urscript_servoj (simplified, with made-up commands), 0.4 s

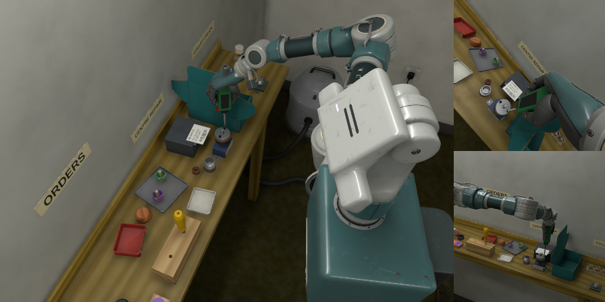R joints 76 110 -102 97 112 -29 -33, 343 -571 248, 1 -2 -100, 100 6 1, 35, tips 8 20 124, 22 68 125, 5 72 125, -12 76 122, -28 68 109. Torso joints 916. Base. Camera 221 311 1185, 8 -59 -81, -99 -12 0
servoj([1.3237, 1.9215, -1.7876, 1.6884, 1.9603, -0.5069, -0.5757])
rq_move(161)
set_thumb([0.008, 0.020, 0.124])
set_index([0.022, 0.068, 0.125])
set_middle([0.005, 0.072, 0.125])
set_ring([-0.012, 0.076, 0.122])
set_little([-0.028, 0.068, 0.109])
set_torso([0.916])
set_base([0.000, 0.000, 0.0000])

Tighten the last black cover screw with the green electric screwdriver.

servoj([1.4526, 1.9004, -1.8441, 1.5906, 2.1511, -0.6988, -0.9674])
rq_move(200)
set_thumb([0.030, 0.066, 0.103])
set_index([0.020, 0.047, 0.117])
set_middle([0.003, 0.057, 0.119])
set_ring([-0.013, 0.066, 0.120])
set_little([-0.027, 0.067, 0.109])
set_base([0.000, 0.000, -0.0002])
